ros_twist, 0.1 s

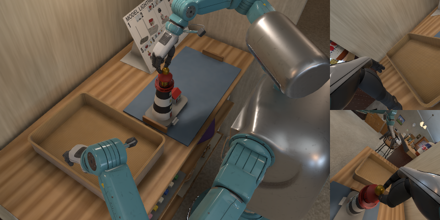R 483 -25 275, -2 -1 -100, 26 97 -1, 4, tips 12 34 123, 16 62 125, 6 44 70. L 443 422 247, 0 0 -100, -100 0 0, 96, tips 15 12 123, 21 -106 124, 4 -106 125. Base. Camera 85 647 975, 32 -56 -77, -84 -53 4

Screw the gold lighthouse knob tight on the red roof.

right_twist: {linear: {x: 0.000, y: 0.000, z: 0.000}, angular: {x: 0.00, y: 0.00, z: 0.00}}
right_gripper: {position: 0.008}
right_thumb: {thumb_x: -0.006, thumb_y: -0.067, thumb_z: 0.010}
right_index: {index_x: -0.011, index_y: 0.069, index_z: 0.010}
right_middle: {middle_x: 0.000, middle_y: 0.000, middle_z: 0.000}
left_twist: {linear: {x: 0.000, y: 0.000, z: 0.000}, angular: {x: 0.00, y: 0.00, z: 0.00}}
left_gripper: {position: 0.096}
left_thumb: {thumb_x: 0.000, thumb_y: 0.000, thumb_z: 0.000}
left_index: {index_x: 0.000, index_y: 0.000, index_z: 0.000}
left_middle: {middle_x: 0.000, middle_y: 0.000, middle_z: 0.000}
cmd_vel: {linear: {x: 0.000, y: 0.000}, angular: {z: 0.00}}
